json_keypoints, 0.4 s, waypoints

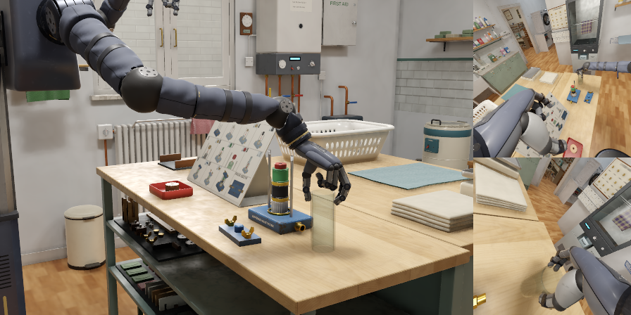R 488 -671 128, 0 0 -100, 59 -80 0, 52, tips 15 10 125, 24 77 126, 6 77 125, -10 40 66, -21 39 60. L 424 -7 592, -26 -23 -94, -67 75 0, 47, tips 15 -4 125, 15 -89 126, 6 -43 74, -10 -40 66, -21 -39 59. Camera -324 -1482 436, 56 81 -19, 82 -57 0
{"right": {"points": [488.0, -671.1, 247.8, 466.6, -642.4, 127.8, 509.3, -700.1, 127.8], "thumb": [14.8, 10.3, 124.9], "index": [24.1, 76.8, 125.5], "middle": [5.9, 77.3, 125.5], "ring": [-10.0, 40.4, 65.8], "little": [-21.0, 39.5, 59.7]}, "left": {"points": [455.2, 20.9, 704.9, 401.8, 18.2, 592.4, 446.6, -32.0, 592.4], "thumb": [15.3, -3.9, 124.6], "index": [14.9, -89.0, 125.6], "middle": [6.2, -43.3, 74.4], "ring": [-9.6, -39.9, 66.2], "little": [-21.1, -39.1, 59.5]}}

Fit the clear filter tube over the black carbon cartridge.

{"right": {"points": [488.5, -670.0, 265.3, 472.3, -648.6, 145.2, 504.7, -692.5, 145.4], "thumb": [17.1, 39.4, 119.4], "index": [21.8, 60.2, 122.1], "middle": [5.8, 60.5, 120.8], "ring": [-10.0, 40.3, 60.7], "little": [-20.1, 39.5, 56.4]}, "left": {"points": [455.4, 20.7, 704.9, 401.9, 18.3, 592.3, 446.7, -32.2, 592.4], "thumb": [15.2, -4.0, 124.6], "index": [14.9, -88.4, 125.6], "middle": [6.2, -43.0, 74.2], "ring": [-9.6, -40.8, 65.9], "little": [-20.9, -39.9, 59.1]}}
